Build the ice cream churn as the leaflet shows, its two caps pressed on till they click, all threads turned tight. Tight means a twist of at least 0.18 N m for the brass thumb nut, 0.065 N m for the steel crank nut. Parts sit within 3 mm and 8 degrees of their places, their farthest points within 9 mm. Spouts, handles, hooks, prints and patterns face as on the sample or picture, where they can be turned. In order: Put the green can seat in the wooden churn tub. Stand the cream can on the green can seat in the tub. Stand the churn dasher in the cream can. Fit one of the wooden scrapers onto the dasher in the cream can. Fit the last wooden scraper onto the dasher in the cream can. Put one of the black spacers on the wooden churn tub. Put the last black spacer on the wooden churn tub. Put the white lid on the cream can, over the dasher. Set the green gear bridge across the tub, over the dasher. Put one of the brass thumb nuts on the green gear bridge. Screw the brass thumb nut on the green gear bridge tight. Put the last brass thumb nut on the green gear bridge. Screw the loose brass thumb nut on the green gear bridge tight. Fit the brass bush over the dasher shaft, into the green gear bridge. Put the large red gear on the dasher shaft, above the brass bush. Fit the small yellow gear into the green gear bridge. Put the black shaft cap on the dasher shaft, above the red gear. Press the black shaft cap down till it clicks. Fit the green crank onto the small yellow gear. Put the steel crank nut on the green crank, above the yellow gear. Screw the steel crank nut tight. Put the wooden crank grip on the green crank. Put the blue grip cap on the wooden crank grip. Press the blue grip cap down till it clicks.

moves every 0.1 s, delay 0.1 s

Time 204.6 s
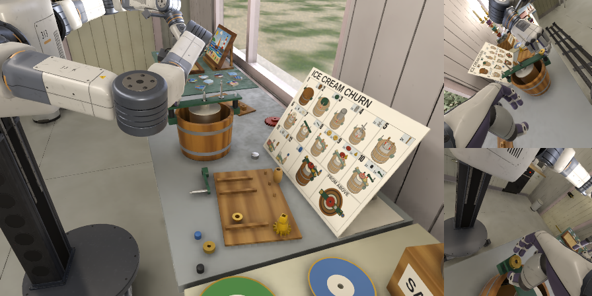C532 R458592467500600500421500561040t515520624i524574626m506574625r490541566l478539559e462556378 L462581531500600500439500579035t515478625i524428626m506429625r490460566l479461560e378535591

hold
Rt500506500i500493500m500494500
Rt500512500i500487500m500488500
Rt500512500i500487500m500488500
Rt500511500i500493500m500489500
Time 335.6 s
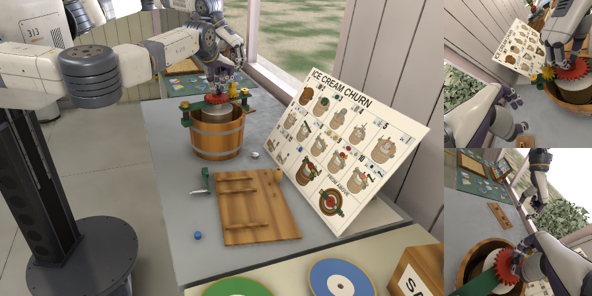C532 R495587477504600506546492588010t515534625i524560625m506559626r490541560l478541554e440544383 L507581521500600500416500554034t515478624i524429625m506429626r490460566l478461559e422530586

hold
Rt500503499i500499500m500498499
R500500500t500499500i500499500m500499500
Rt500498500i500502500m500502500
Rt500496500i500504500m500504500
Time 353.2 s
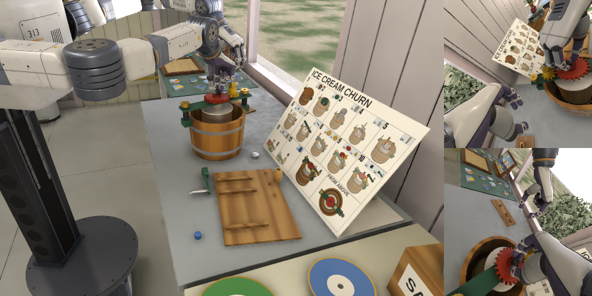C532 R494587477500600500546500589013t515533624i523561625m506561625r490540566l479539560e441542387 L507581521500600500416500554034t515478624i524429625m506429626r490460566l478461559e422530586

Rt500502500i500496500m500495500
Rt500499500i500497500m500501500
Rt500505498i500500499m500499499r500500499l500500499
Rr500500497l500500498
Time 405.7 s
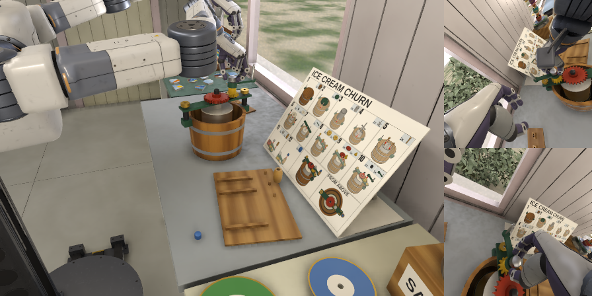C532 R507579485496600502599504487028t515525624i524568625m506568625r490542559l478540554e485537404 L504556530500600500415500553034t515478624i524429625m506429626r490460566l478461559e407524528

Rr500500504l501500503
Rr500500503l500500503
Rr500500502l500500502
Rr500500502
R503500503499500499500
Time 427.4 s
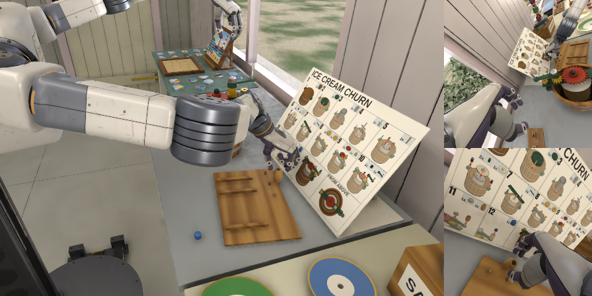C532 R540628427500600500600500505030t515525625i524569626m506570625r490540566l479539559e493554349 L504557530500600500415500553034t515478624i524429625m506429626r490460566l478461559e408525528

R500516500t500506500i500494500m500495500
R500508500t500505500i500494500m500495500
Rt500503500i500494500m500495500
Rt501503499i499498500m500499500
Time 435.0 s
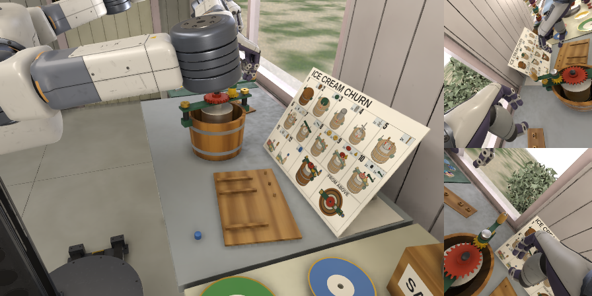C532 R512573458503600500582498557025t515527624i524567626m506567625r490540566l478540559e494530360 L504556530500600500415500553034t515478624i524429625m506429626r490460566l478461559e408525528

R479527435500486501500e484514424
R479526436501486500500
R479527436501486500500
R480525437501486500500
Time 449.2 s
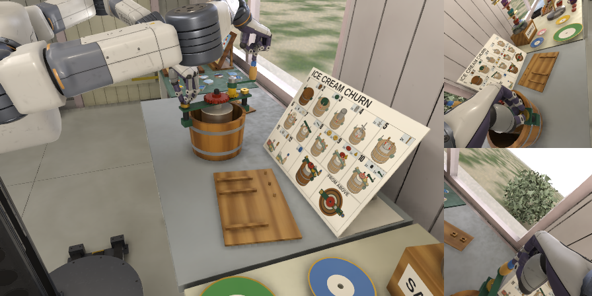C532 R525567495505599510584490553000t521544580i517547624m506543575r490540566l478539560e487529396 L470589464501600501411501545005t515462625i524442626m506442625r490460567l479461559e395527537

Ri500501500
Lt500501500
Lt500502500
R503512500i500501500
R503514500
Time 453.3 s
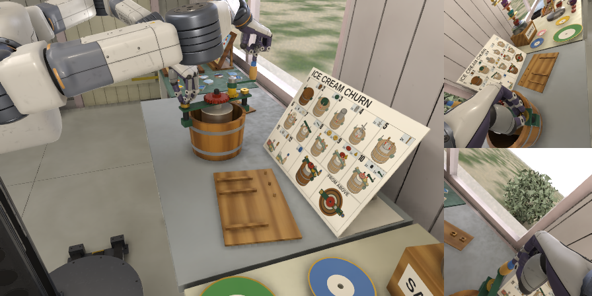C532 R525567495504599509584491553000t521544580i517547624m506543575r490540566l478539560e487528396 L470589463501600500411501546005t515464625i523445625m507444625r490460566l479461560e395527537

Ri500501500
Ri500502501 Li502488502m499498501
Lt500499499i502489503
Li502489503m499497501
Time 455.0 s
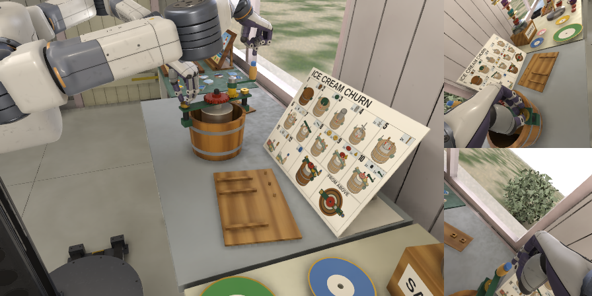C532 R526561495504599509584491553000t521544580i518547624m506543575r490540566l478539560e487526396 L470589464500600500411500546013t515464624i525432628m507441626r490460566l479461560e394527537

R502473471e506485473 L490468501t500508500i499504498m500493499e487482502
R501486476 L482465503m500503499e481482504
R501497487 L476466505i500504499e476485506
L475473506e475489507
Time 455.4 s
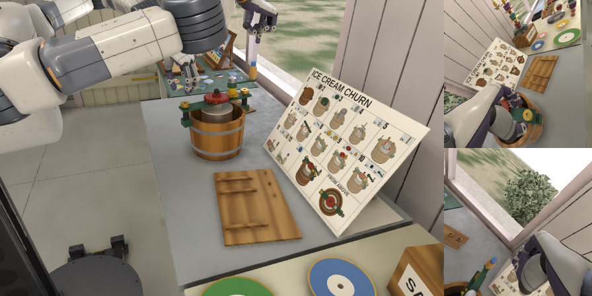C532 R527550484504599509584491553000t521544580i518547624m506543575r490540566l478539560e489520386 L466577464501600501411500546036t515478625i524428626m507426625r490460566l479461560e388520538

L478484505e479494506
L483494504e484497505
L490499501e492500503
Le497500501
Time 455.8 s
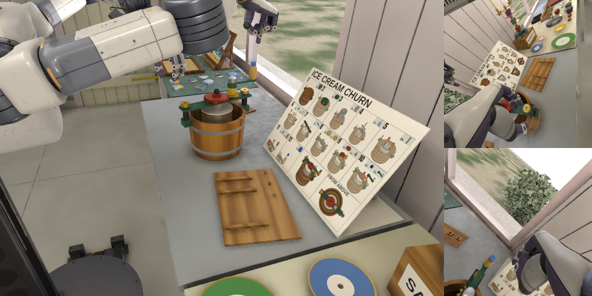C532 R527550484504600509584492553000t521544580i518547624m506543575r490540566l478539560e489520386 L458571466500600500411500546035t515478625i524429625m507428625r490460566l479461560e381518540

hold
L501501501
R500500500
hold
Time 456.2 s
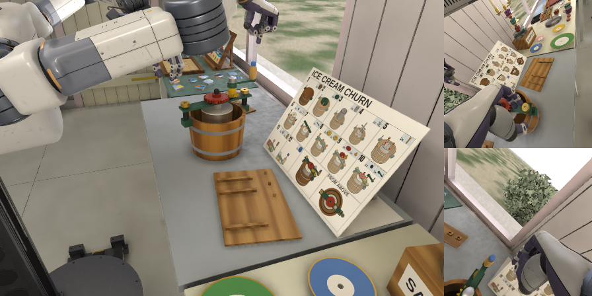C532 R527550484504600509584492553000t521544580i518547624m506543575r490540566l478539560e489520386 L458571466500600501411500546035t515478625i524429625m507428625r490460566l479461560e381518540

R499500499
R499499499
R498499499
hold
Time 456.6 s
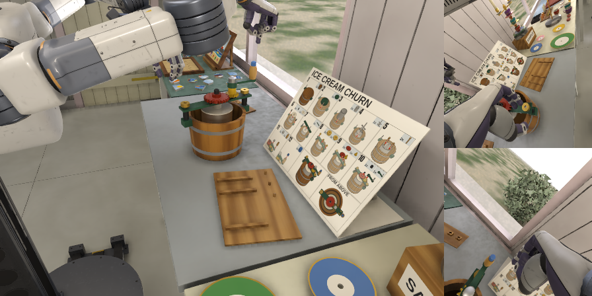C532 R527550484504600509584492553000t521544580i518547624m506543575r490540566l478539560e489520386 L458571466500600501411500546035t515478625i524429625m507428625r490460566l479461560e381518540

hold
hold
Ri499502501
Rt500501507i499511503m500500505r500500502
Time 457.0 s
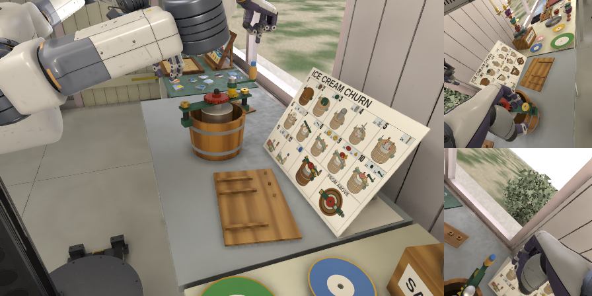C532 R526550484504600509584492553000t521544580i517547624m506543575r490540566l478539560e489520385 L458571466500600501411500546035t515478625i524429625m507428625r490460566l479461560e381518540

R500500500t498490531i499524505m499507525r499499516l500498507
Rt495465543i501543502m498531544r498513541l500502529
Rt495448532i503545497m499557541r497543552l497528546
Rt497457513i503529497m501551524r498566536l492557536
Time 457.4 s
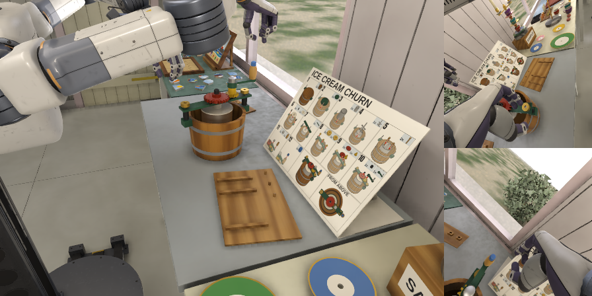C532 R526550484504600509584492553051t517514624i518587628m506572620r488553609l477542592e489520385 L458571466500600501411500546035t515478625i524429625m507428625r490460566l479461560e381518540

Rt498475499m499532505l495561511
Rt499490498i502509497m499513500l498535497
Rr500508498l500515494
Rl501506497
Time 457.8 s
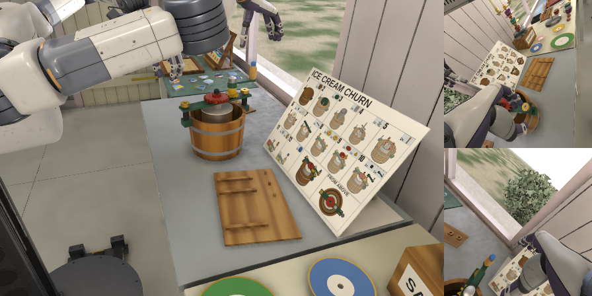C532 R526550484504600509584492553096t515489623i521604625m504606625r487605622l471601604e489520385 L458571466500600501411500546035t515478625i524429625m507428625r490460566l479461560e381518540

Rt500499500
hold
Ri500500501
hold
hold
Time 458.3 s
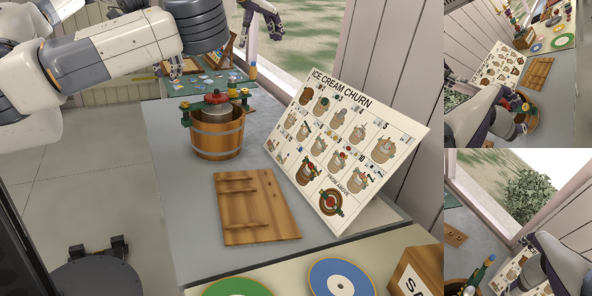C532 R526550484504600509584492553096t515488623i521606624m504606625r487607622l472605602e489520385 L458571466500600501411500546035t515478625i524429625m507428625r490460566l479461560e381518540

hold
Ri500502499
hold
hold
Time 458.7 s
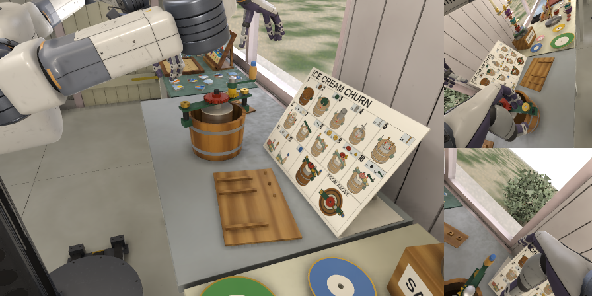C532 R526550484504600509584492553096t515488623i521603625m504606625r487607622l472605602e489520385 L458571466500600501411500546035t515478625i524429625m507428625r490460566l479461560e381518540

hold
hold
hold
hold
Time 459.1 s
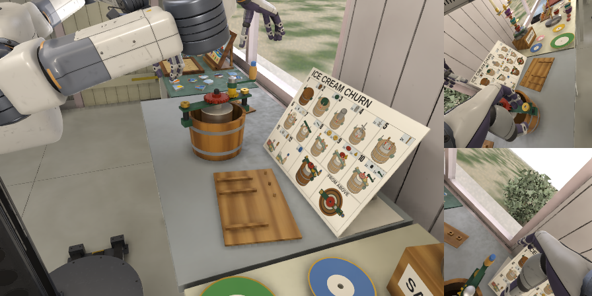C532 R526550484504600509584492553096t515488623i521602625m504606625r487607622l472605602e489520385 L458571466500600501411500546035t515478625i524429625m507428625r490460566l479461560e381518540

hold
hold
hold
hold
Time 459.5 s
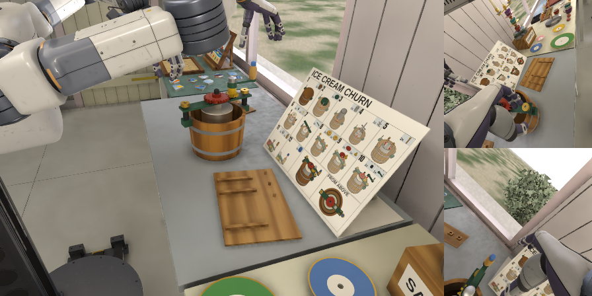C532 R526550484504600509584492553096t515488623i521602625m504606625r487607622l472605602e489520385 L458571466500600501411500546035t515478625i524429625m507428625r490460566l479461560e381518540

done
